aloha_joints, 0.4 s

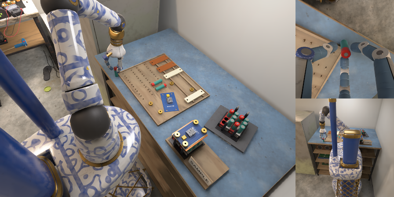R joints -76 44 -37 99 39 57 -65, 337 364 912, -16 1 -99, 9 100 -1, 27, tips 0 -24 147, 18 11 147, -18 10 147. Torso joints 568. Base. Camera 16 -317 1597, 38 48 -79, 79 -61 2
[-1.322, 0.766, -0.651, 1.731, 0.676, 1.000, -1.128, 0.19, 0.000, -0.024, 0.147, 0.018, 0.011, 0.147, -0.018, 0.010, 0.147, 0.568, 0.000, 0.000, 0.000]

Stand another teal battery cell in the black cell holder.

[-1.451, 0.716, -0.704, 1.835, 0.624, 0.834, -1.064, 0.10, 0.000, -0.015, 0.147, 0.012, 0.007, 0.147, -0.013, 0.007, 0.147, 0.568, 0.000, 0.000, 0.000]
